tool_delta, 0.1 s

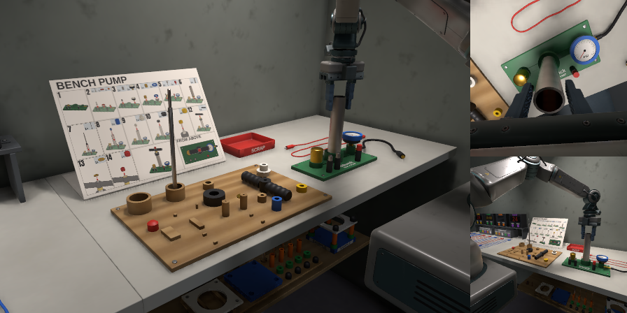R 291 219 1018, 0 100 0, 95 0 30, 48. Base. Camera 386, 0 34 94, 100 0 0

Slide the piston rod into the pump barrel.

R499497467500500498500 B500500500
